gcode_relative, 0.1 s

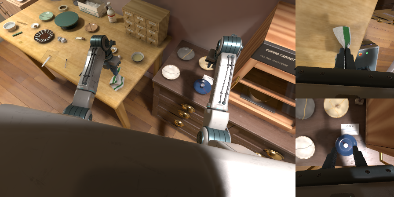R 668 -219 925, 33 -10 -94, -29 -96 0, 38. L 596 311 826, -4 -17 -98, -19 -97 18, 2. Camera 117 13 1520, 45 10 -89, 21 -98 0

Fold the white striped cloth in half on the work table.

T1 G91 G1 X0.1 Y0.8 Z0.1
T2 G91 G1 X3.1 Y13.2 Z-9.2 A-2.9 B0.6 C0.2 S0.0
